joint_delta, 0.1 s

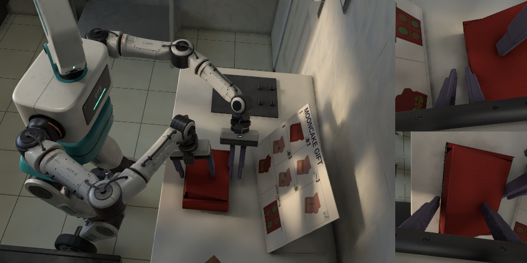R joints 97 28 -89 96 87 -87 -32, 512 -86 82, 20 4 -98, 96 17 21, 96. L joints 91 9 -97 46 122 -61 -52, 639 -34 45, 10 -56 -82, -98 -17 0, 20. Torso joints 255. Base. Camera 644 -799 1256, -12 60 -79, 97 24 4

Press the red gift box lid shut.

R497502498508498499506499 L499499500498500500499501 B500500500
